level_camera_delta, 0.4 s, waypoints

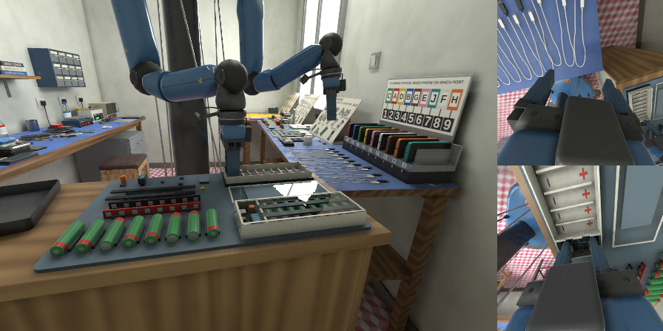R -40 205 545, 0 100 0, 20 0 -98, 38. L 290 95 804, 12 99 -9, -33 -4 -94, 94. Base. Camera 1102, 0 33 94, 100 -1 0

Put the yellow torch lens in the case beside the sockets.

R498472501499500499500 L500499500 B500500500
